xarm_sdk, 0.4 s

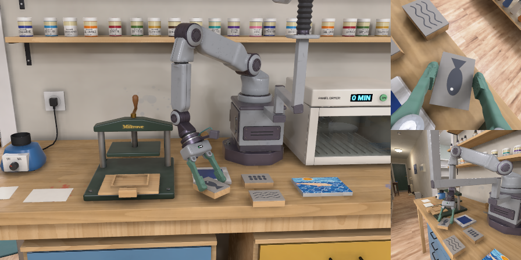R 193 340 47, -40 49 -77, 78 63 0, 63. Camera 302 1317 491, -6 -96 -28, -100 6 0
arm.set_servo_cartesian([192.6, 340.4, 47.0, -180.0, -39.5, 128.9])
arm.set_gripper_position(535)

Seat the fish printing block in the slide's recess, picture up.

arm.set_servo_cartesian([196.7, 339.5, 60.6, -179.9, -39.6, 128.9])
arm.set_gripper_position(429)
